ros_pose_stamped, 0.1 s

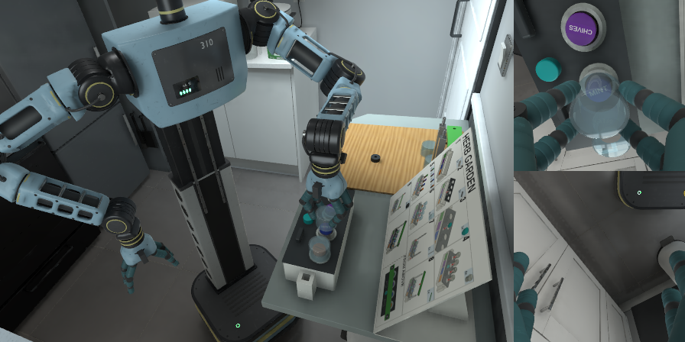R 212 -320 -6, 0 0 -100, 0 100 0, 112, tips 19 -66 131, 19 66 131, -19 66 131, -19 -66 131. L 483 76 147, 0 0 -100, 95 32 0, 30, tips 19 23 131, 19 -23 130, -19 -24 130, -19 24 131. Base. Camera 906 -323 761, -68 38 -62, 57 81 -14
right_pose: {position: {x: 0.2119, y: -0.3199, z: -0.0057}, orientation: {x: 0.000, y: -1.000, z: -0.001, w: 0.001}}
right_gripper: {position: 0.1117}
right_thumb: {thumb_x: 0.0186, thumb_y: -0.0659, thumb_z: 0.1312}
right_index: {index_x: 0.0186, index_y: 0.0657, index_z: 0.1312}
right_middle: {middle_x: -0.0186, middle_y: 0.0657, middle_z: 0.1312}
right_ring: {ring_x: -0.0186, ring_y: -0.0657, ring_z: 0.1312}
left_pose: {position: {x: 0.4829, y: 0.0764, z: 0.1469}, orientation: {x: 0.583, y: 0.813, z: -0.001, w: 0.000}}
left_gripper: {position: 0.0299}
left_thumb: {thumb_x: 0.0189, thumb_y: 0.0234, thumb_z: 0.1305}
left_index: {index_x: 0.0186, index_y: -0.0227, index_z: 0.1303}
left_middle: {middle_x: -0.0186, middle_y: -0.0245, middle_z: 0.1303}
left_ring: {ring_x: -0.0186, ring_y: 0.0238, ring_z: 0.1306}
base: {forward: 0.0000, left: 0.0000, turn_left: 0.000}

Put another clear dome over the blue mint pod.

right_pose: {position: {x: 0.2118, y: -0.3198, z: -0.0056}, orientation: {x: 0.000, y: -1.000, z: -0.001, w: 0.001}}
left_pose: {position: {x: 0.4829, y: 0.0765, z: 0.1441}, orientation: {x: 0.582, y: 0.813, z: -0.001, w: 0.000}}
left_gripper: {position: 0.0149}
left_thumb: {thumb_x: 0.0183, thumb_y: 0.0160, thumb_z: 0.1289}
left_index: {index_x: 0.0196, index_y: -0.0098, index_z: 0.1263}
left_middle: {middle_x: -0.0176, middle_y: -0.0096, middle_z: 0.1262}
left_ring: {ring_x: -0.0176, ring_y: 0.0098, ring_z: 0.1265}
